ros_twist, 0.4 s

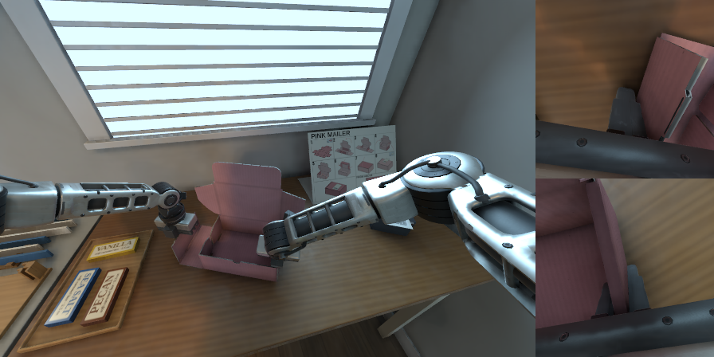R 437 -11 20, 36 -4 -93, -11 -99 0, 9. L 472 307 13, 0 -1 -100, -10 -100 1, 0. Base. Camera 126 6 548, 80 5 -59, 6 -100 0

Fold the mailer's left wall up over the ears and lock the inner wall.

right_twist: {linear: {x: 0.000, y: 0.000, z: 0.000}, angular: {x: 0.00, y: 0.00, z: 0.00}}
right_gripper: {position: 0.008}
left_twist: {linear: {x: 0.000, y: -0.001, z: 0.019}, angular: {x: -0.08, y: 0.02, z: 0.01}}
left_gripper: {position: 0.000}
cmd_vel: {linear: {x: 0.000, y: 0.000}, angular: {z: 0.000}}
